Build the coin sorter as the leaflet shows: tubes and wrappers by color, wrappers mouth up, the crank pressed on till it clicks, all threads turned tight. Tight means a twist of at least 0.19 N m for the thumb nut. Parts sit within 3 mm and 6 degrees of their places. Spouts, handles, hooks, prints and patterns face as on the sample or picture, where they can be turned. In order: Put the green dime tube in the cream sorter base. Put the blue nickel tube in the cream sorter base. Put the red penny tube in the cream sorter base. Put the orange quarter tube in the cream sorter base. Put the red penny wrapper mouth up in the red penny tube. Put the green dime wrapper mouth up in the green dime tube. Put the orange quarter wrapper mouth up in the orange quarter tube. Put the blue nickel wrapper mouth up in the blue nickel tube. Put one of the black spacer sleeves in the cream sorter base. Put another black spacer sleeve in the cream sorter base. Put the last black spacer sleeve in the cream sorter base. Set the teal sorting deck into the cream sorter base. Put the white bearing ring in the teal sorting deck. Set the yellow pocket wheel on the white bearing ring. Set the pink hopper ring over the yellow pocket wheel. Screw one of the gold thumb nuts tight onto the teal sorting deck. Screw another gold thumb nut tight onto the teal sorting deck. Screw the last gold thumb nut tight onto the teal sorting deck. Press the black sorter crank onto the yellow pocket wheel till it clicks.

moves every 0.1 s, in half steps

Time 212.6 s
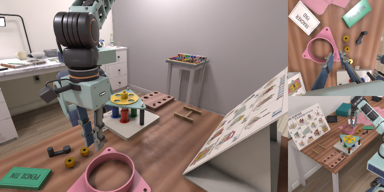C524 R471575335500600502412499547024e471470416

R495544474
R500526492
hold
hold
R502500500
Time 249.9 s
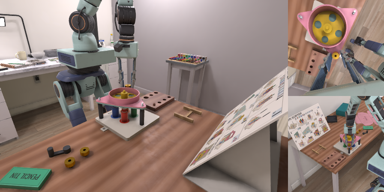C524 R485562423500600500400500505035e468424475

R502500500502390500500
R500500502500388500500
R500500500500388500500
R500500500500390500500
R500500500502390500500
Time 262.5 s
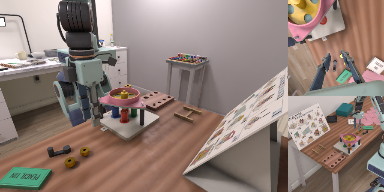C524 R462569354500600501572501431043e449441421

R473560425
R482560445e500560458
R491548472496502500500
R498532490
R500514498
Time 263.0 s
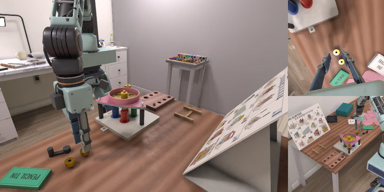C524 R459581344500600500571500430043e448456411

hold
hold
R502500500
R502502500
R502514500
R504524500
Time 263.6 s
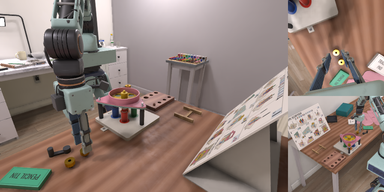C524 R459582344500600500571500430043e448456410

R504526500
R502522500
hold
hold
R500500500500500500479
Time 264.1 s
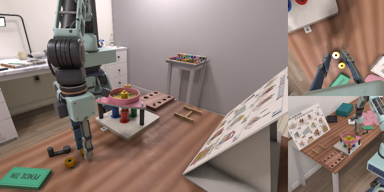C524 R460586344500600500571500430043e449459409

hold
hold
hold
hold
hold
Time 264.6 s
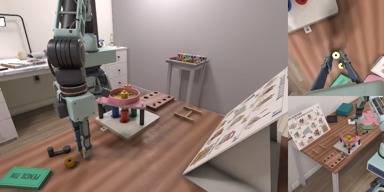C524 R460587344500600500571500430027e449459409

R500498500500500500493
R500498500500500500504
hold
R500500500
hold
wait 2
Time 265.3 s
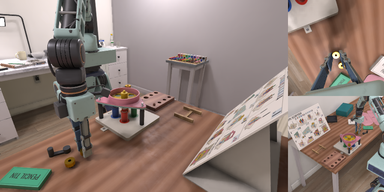C524 R460587344500600500571500430027e449459409

R500478500
R502454502
R512426508500492500500
R523412519500482500500
R543410536500466500500
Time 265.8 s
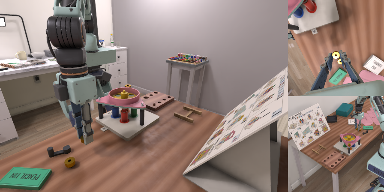C524 R462572346500600499576499435027e448450415

R560422553502452500500
R573440563502442500500e518452551
R579456567500438502500e520460547
R585466572500434500500e516466543
R585470572502432500500
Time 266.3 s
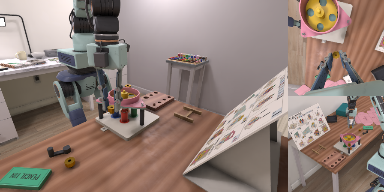C524 R479558361500600499597500476027e451436428

R585476574502432500500
R583482571500434500500
R575496565500442498500
R560510553502454498500
R535520529502472500500
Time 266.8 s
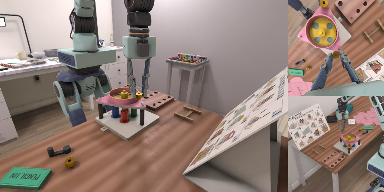C524 R501554381500600499593500538027e455433435

R514522511
R502514502500498498500
hold
R500500500
hold
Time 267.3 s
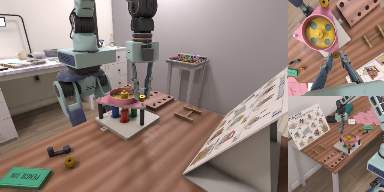C524 R503558383501600500591500542027e456434434

hold
hold
R500500500
R502502498
R504506498498508500500
R502506498498522500500
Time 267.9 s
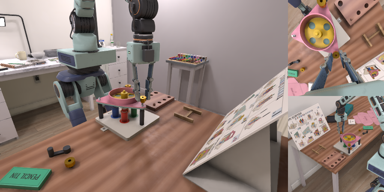C524 R503559382501600499592500538027e457435434

R500506502500532502500
R498504502502534500500
R500504502500534500500
R498504500500534500500
R500504500500536500500
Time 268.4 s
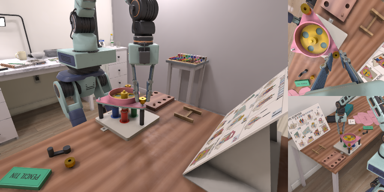C524 R503560382500600499600500507027e459435435

R500506498500536500500
R500506500500534500500
R500506500500534500500
R500506500500526502500
hold
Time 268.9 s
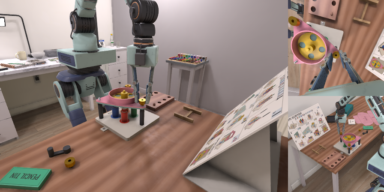C524 R503561382500600499598500479027e462436436

hold
hold
R500502500500534500500
R500502500500568500500
R500502500500590502500
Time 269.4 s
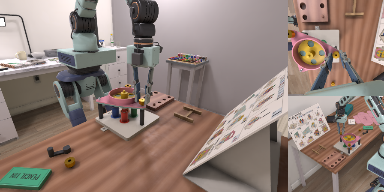C524 R503561382500600499589500455027e464436438

R500502498500602502500
R500502498500608500500
R500502498500608500500
R498500498500608502500e533510523
R498502498500608502500
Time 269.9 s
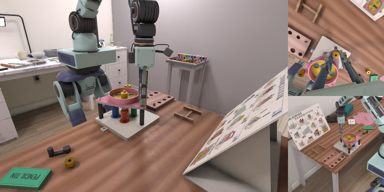C524 R503561382499600500512500401027e471438443

R498502498500608500500
R498502498500610500500
R498502498500608502500
R498502498500608502500e533518521
R496502498500610500500
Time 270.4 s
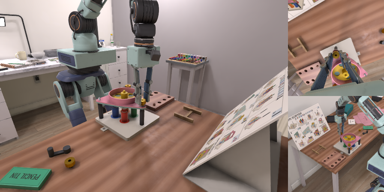C524 R504561383499600501417500445027e478441448

R496502498498610500500
R496502498500608502500
R496502498500608502500e531522521
R496502498498608502500
R496502498498608502500
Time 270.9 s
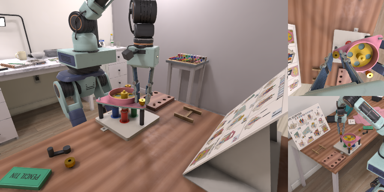C524 R504561383500600501405500532027e485446454

R494502498498608502500
R494502498498608502500e529526521
R494502498498608502500
R494502498498610502500
R494502498498610502500
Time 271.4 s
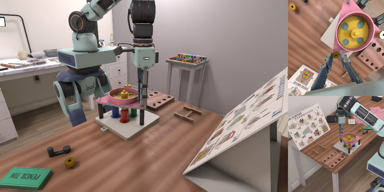C524 R504561383502600501487500599027e492451459

R494502498498606502500e525530519
R494502498498592502500
R494502498498574502500
R494500498500542502500
hold
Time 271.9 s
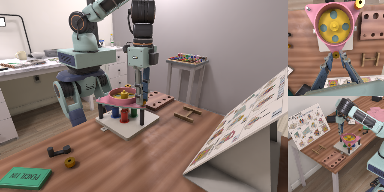C524 R504561383502600500549499587027e496457462

hold
R500500500500500500500
hold
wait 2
R496500498498464502510
R494502498498428502507
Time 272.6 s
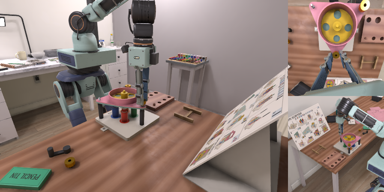C524 R504561383501600499533500594031e496456462

R494502498500408502500
R500500500502396502500e481478485
R502500500500390500500
R502500500500390500500
R500498500500388500500e477478483
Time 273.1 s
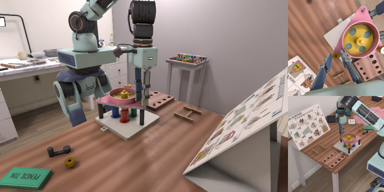C524 R503561382500600500440501580034e490449458

R502500500502388502500
R500500502502390502500
R500500500500388500500
R500500500500388500500
R502500500500388500500
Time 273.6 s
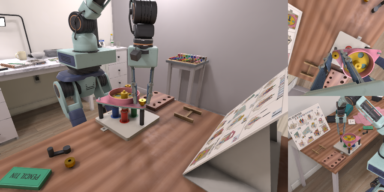C524 R503562382500600499401500489034e482443452

R502500500502390500500e475484479
R500500500502392500500
R500500500500388500500
R500498500500388500500
R500500502502388500500e473490479
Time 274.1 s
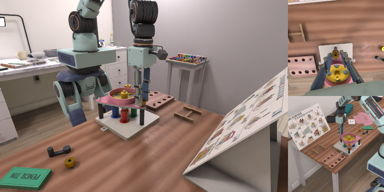C524 R503561382500600500459500409034e475439446

R500500500502390500500
R500500500500390500500
R500500500500390498500
R500500502500390498500
R500500500500390500500e475496481
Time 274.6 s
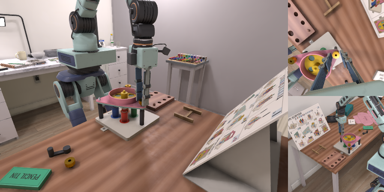C524 R503561382500600500557500418034e467437440

R500500500500390500500
R502500500500390500500
R500500500500390500500
R502500500500390500500
R502498500500404500500e479500483
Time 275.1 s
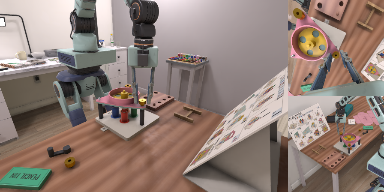C524 R503561382500600500600500505034e460436434

R500500500500424500488
R500500502
R498500500502500500500
R500500500502540498500
R500500500500572500500
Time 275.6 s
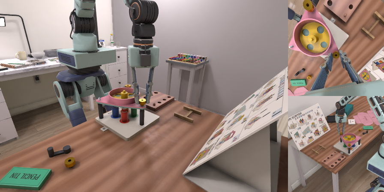C524 R503561382500600501598500518026e458437432

R500500500500594500494
R500500500500604500500e531500525
R500500500500608502500
R500500500500608502500
R500500500500608502500
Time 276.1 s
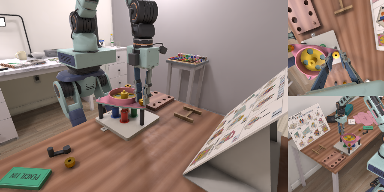C524 R503561382501600500564500423026e465437438

R500500500500610502500
R500500500500610502500
R498500500500610502500
R498500500500610502500e533510525
R498500498500610500500
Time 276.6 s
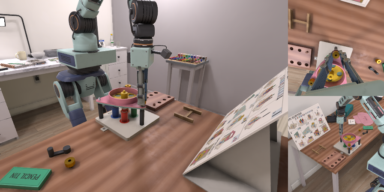C524 R503562383500600500467500405026e472438444

R498500498500610500500
R498500498500608502500
R498500498500608500500e533518523
R498500498500610500500
R496500498500610502500
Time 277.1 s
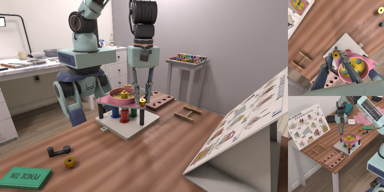C524 R504562383500600500402500478026e481442451

R496500498500610502500
R496500498498612502500
R496500498498610502500
R496500498498610502500e531526521
R496500498498610502500
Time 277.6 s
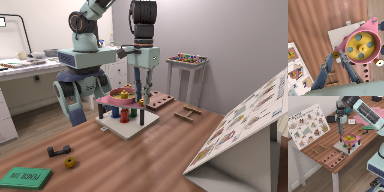C524 R504562383500600500431500572026e488448456

R496500498498610502500
R494500498498610502500e529530519
R494500498498608502500
R494500498498608502500
R494500498500596502500e521530515
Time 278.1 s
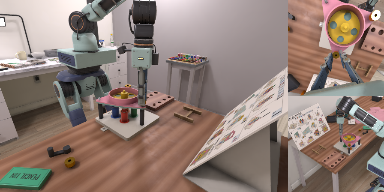C524 R504562383501600501524499597026e494454461

R494500498500574502500
R494500498498542502500
R494500498498516502500
hold
hold
R500500500500500500500
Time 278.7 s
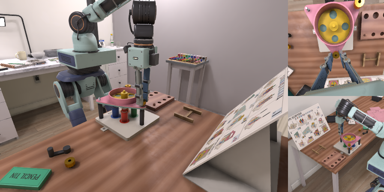C524 R504562383501600500550499587026e497458463

hold
hold
hold
R496500498500464502510
R494500498500428502508
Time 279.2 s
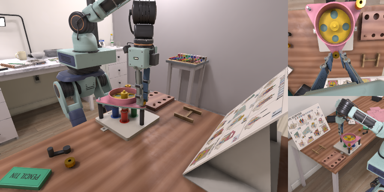C524 R504562383500600500541500591027e496457462

R494500498500406500500
R500502500500396500500e481476487
R502500500500390500500
R502500500502390500500
R500500500502388500500e477476483
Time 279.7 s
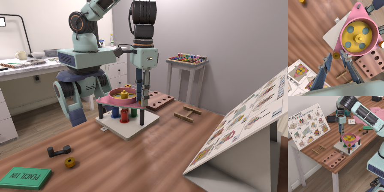C524 R503562382500600500449500586034e490450457

R500500500500388500500
R500500502500388500500
R500500500500390500500
R500500500500388500500
R500498500502390500500e475484481
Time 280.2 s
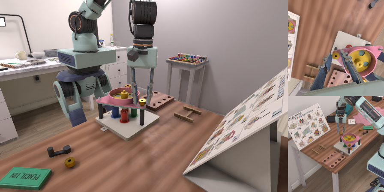C524 R503562382500600500400500499034e483443452

R500500500502392500500
R502500500500390500500
R500500502500390500500
R500498502500388500500
R500500500500388500500
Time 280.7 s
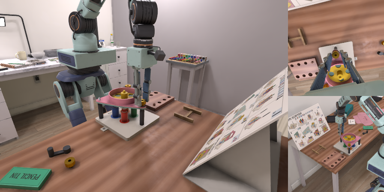C524 R503562383500600500449500414034e475439446

R502500500500390500500e475492479
R500500500502390500500
R500500500502388500500
R500500500500388500500
R502500500500390498500e475494483
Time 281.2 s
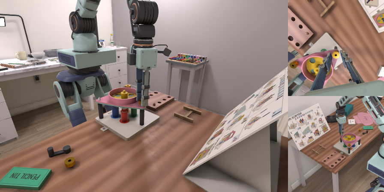C524 R503562382500600500548500412034e467437440

R502500502500390498500
R500500500500390500500
R500500500500390500500
R500500500500392500500
R500500500500404500500
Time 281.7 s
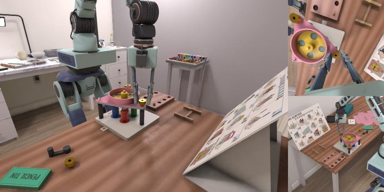C524 R503562382500600500599500486034e460437434

R500500500500426498487
R500500500500462498500
R498500500500500500500
R500500502500540500500e517500513
R500500502500572500500
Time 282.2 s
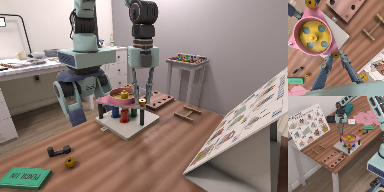C524 R503562382500600500599500517027e458437433

R500500502500594500493
R500500502502604500504
R500500500502608500500
R500500500500610502500
R500500500500608502500
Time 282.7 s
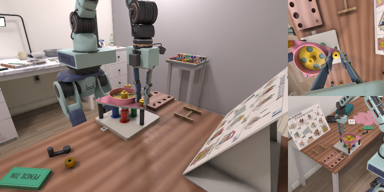C524 R503562382501600500571500430027e465437438

R500500500500608502500e533506525
R500500500500610500500
R500500500500610500500
R500500500500610502500
R500500498500610502500
